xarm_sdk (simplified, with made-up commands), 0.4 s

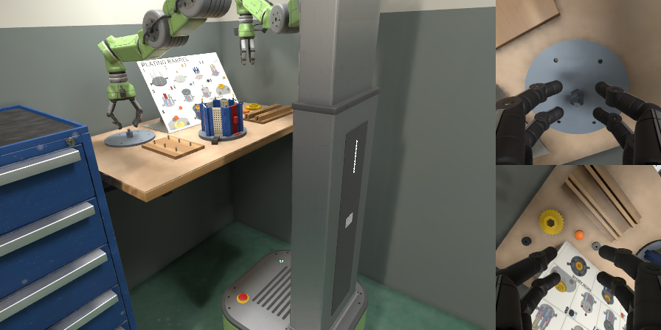R 473 -351 1036, 0 0 -100, -70 71 0, 49, tips 18 -32 147, 18 32 147, -18 31 147, -18 -32 147. L 604 192 866, 0 0 -100, 46 89 0, 38, tips 18 27 146, 18 -27 146, -18 -26 146, -18 27 147. Base. Camera -469 789 1179, 59 -70 -40, -77 -63 -4
right.set_servo_cartesian([473.4, -351.5, 1035.8, -179.9, -0.3, -135.5])
right.set_gripper_position(328)
right.move_thumb(18.4, -32.3, 146.6)
right.move_index(18.4, 32.3, 146.6)
right.move_middle(-18.4, 31.4, 146.7)
right.move_ring(-18.4, -31.6, 146.9)
left.set_servo_cartesian([604.1, 192.3, 866.3, -180.0, 0.0, 152.8])
left.set_gripper_position(256)
left.move_thumb(18.4, 27.1, 146.4)
left.move_index(18.4, -26.9, 146.4)
left.move_middle(-18.4, -26.4, 146.3)
left.move_ring(-18.4, 27.2, 146.8)
base.move(0.0, 0.0, 0.0)

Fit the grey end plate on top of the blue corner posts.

right.set_servo_cartesian([473.6, -351.5, 1035.6, -179.9, -0.3, -135.5])
right.set_gripper_position(326)
right.move_thumb(18.4, -32.9, 146.6)
right.move_index(18.4, 32.6, 146.5)
right.move_middle(-18.4, 31.7, 146.8)
right.move_ring(-18.4, -31.9, 147.0)
left.set_servo_cartesian([604.4, 190.8, 844.9, -180.0, 0.0, 152.8])
left.set_gripper_position(257)
left.move_thumb(18.4, 27.3, 146.4)
left.move_index(18.4, -26.7, 146.0)
left.move_middle(-18.4, -26.7, 146.3)
left.move_ring(-18.4, 27.2, 146.2)
